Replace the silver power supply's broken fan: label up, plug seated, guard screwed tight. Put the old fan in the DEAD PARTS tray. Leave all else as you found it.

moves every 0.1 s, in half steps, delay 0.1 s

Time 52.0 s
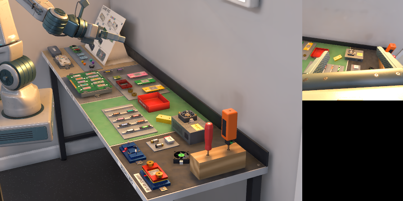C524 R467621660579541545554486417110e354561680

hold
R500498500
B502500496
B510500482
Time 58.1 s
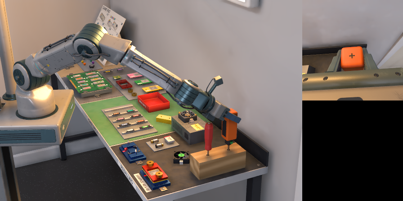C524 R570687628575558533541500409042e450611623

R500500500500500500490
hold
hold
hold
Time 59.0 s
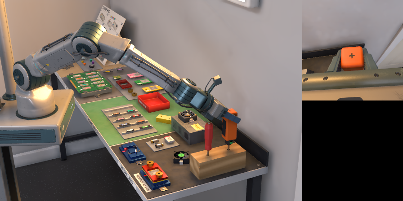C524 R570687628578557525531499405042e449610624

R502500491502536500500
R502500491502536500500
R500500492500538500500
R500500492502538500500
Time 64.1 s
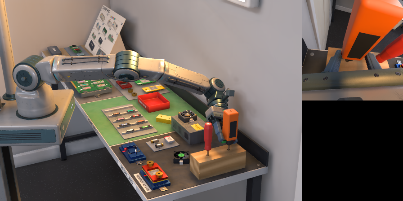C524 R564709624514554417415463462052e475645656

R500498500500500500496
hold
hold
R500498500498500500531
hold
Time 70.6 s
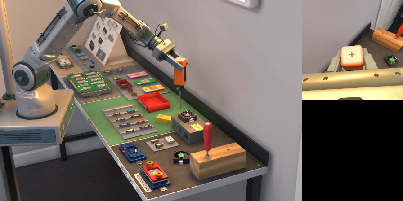C524 R528663698576556466459500409042e442584655

hold
R500498498
hold
hold
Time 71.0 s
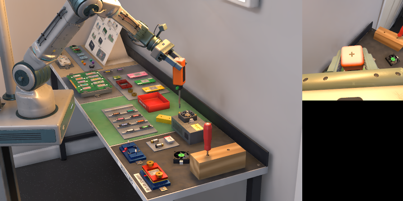C524 R528663699576556467460500408042e443584656

R500510498
R500522498498498500500
R500524500
R498516500
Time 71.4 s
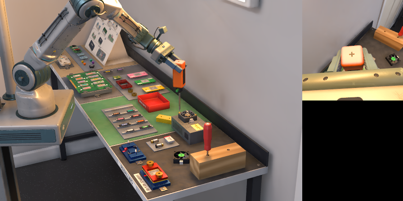C524 R528667699576556467461499408042e445586656

R498516500
R500518498
R502520498
hold
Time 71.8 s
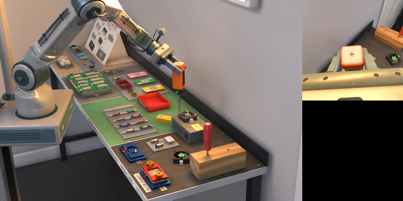C524 R527668699577555467461499408042e445586656

hold
R503520497
hold
R503520497
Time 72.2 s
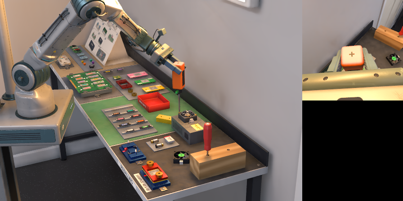C524 R527668699577555467461499408042e445586656

hold
R503520497
hold
hold
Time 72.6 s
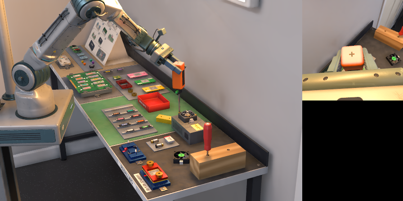C524 R527667699577555467461499408042e445586656

R503520497
hold
R503520497501500504500
hold
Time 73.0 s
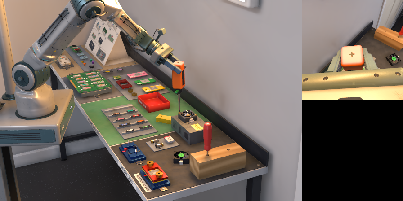C524 R527667699577555467461499408042e445586656

hold
hold
hold
hold
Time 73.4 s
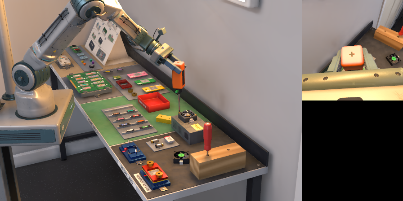C524 R527667699577555467461499408042e445586656

hold
R503522497
hold
R503522497
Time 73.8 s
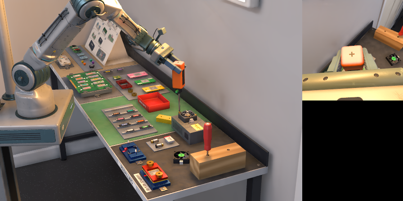C524 R527667699577555467461500408042e445586656

hold
hold
R503522497
hold
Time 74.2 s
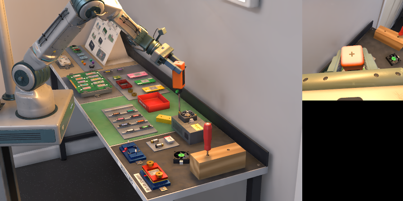C524 R528667699577555467461499408042e445586656

hold
hold
hold
hold
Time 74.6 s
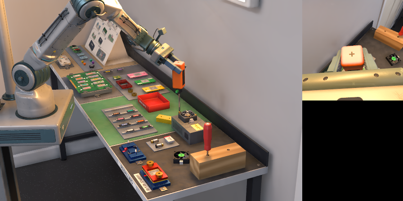C524 R528667699577555467461499408042e445586656

hold
hold
hold
hold
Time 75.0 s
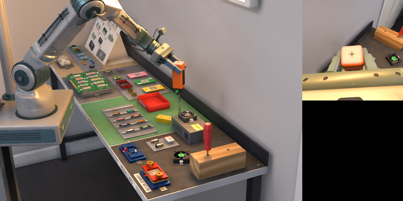C524 R528667699577555467461499408042e445586656

hold
hold
R504496499
R506476499
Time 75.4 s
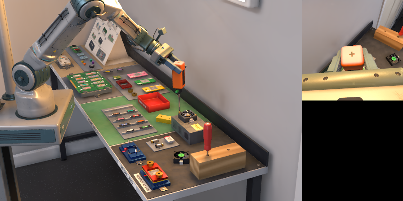C524 R528667699576555467461499408042e445586656

R519456494e486488491
R534452486
R554476477
R562498475
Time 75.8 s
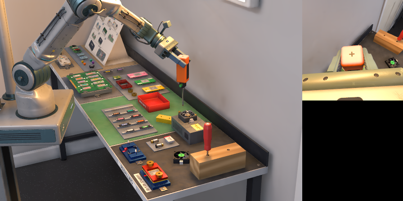C524 R533659697576556467461499408042e442584655

R555514479
R542520484
R521516493
hold
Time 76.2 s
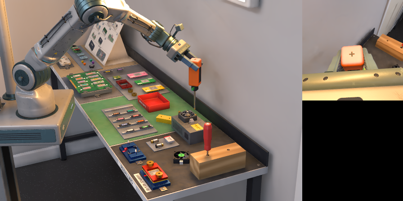C524 R544663692576556467460499408042e448589653

R498498500
hold
hold
hold
hold
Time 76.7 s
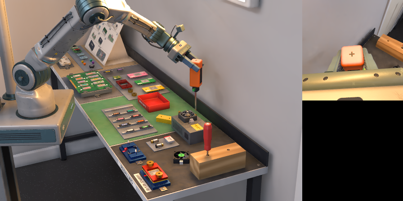C524 R545663692576556467461499408042e448590653

hold
R498512500
R498522500
R500524500
R500518500
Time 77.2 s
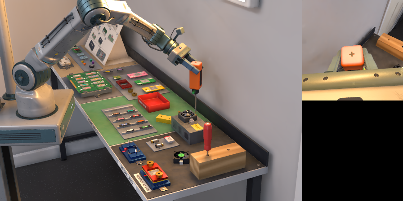C524 R545666692576556467461499408042e449591653

R498516500
R498516500
R500518500
hold
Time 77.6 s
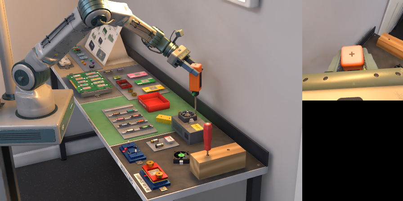C524 R544668693576555467461499408042e451592654

hold
hold
hold
hold
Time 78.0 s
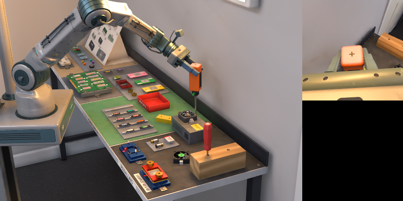C524 R544668693576555467461499408042e451592654

hold
hold
hold
R501516498
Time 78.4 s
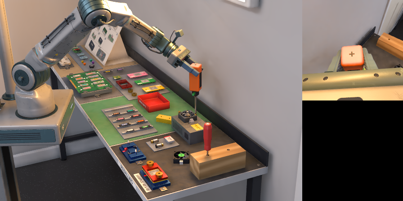C524 R544668693576555467461499408042e451592654

hold
hold
hold
hold
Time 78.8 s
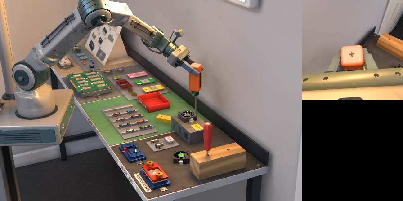C524 R544668693577555467461499408042e451592654

hold
hold
hold
hold
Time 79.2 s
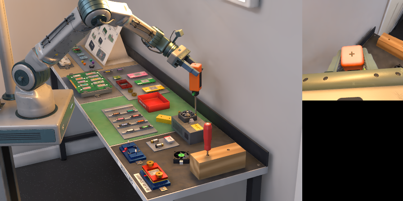C524 R544668693577555467461499408042e451592654

hold
R502516498
hold
hold
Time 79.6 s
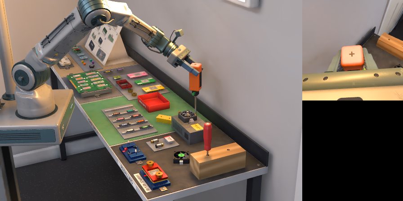C524 R544668693577555467461499408042e450592654

hold
hold
hold
hold
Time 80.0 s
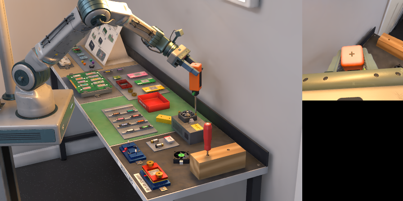C524 R544667693577555467461499408042e450592654

hold
hold
hold
hold
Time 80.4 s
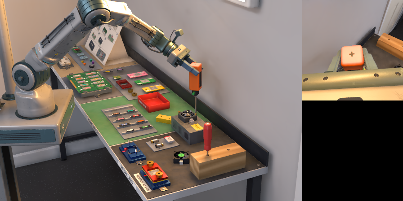C524 R544667693577555467461500408042e450592654

hold
hold
hold
hold
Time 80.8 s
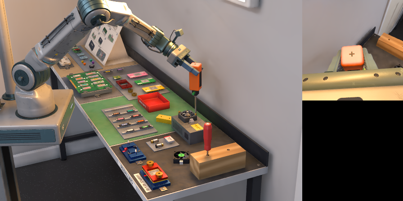C524 R544667693577555467461500408042e450592654

hold
hold
R502496498e498502492
R505476493501502504500
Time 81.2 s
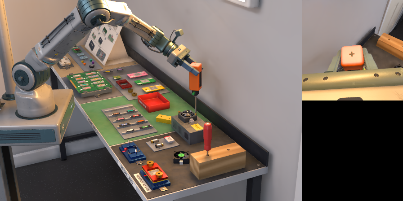C524 R544667693577555467461499408042e450592653

R510470471500508502500
R515480447500516498500
R525498420500524500500
R532504400500530500500
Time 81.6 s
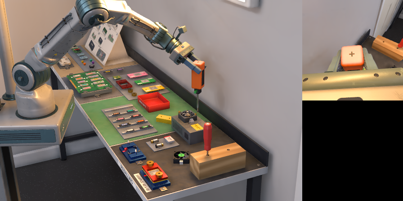C524 R547663685573556461453499412042e449591652

R531504392500532498500
R531504392500532498500e518528479
R531506394500532500500e522534479
R533506392500532500500
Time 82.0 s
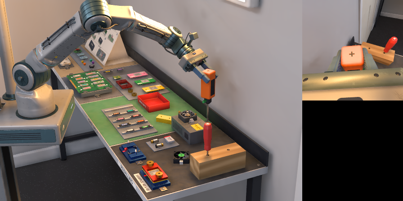C524 R554665661561556444433499426042e452595648

R531504392500532500500
R529506395500532500500
R530506397500532498500
R529506401500530498500
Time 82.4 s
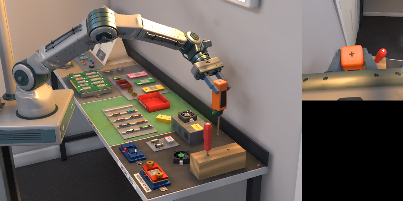C524 R561667638546557431417499444042e457604645

R524502418500524500500
R517502441500518500500
R509498469500510498500
hold
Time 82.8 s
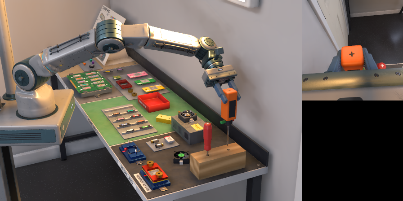C524 R566668621533557425409499459042e463614645

hold
R498498502
hold
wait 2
R498510500
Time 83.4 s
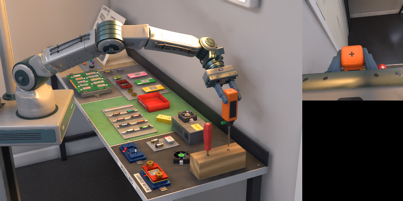C524 R566668621533556424409500459042e463614645

R498520500
R500522500498500502500
R500518500
hold
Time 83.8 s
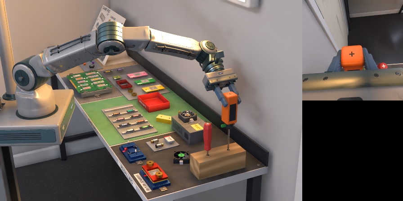C524 R566672621533556424409499459042e464616645

R498502500
hold
hold
R500518500
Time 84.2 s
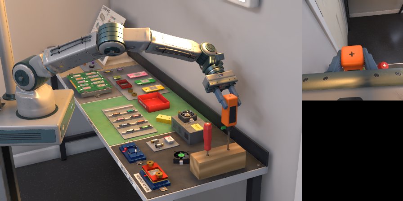C524 R566673621533556424409499459042e464616645

R498538500
R498554502e510530491
R500552502e511530495
R498542500e510524498
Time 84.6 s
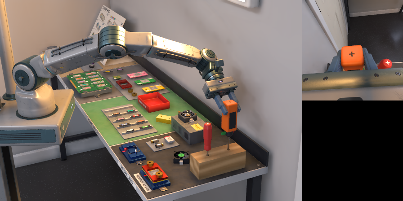C524 R566680621533556424409499459042e466620644

R498526500e506514499
R498512500
R498502500
R498498500
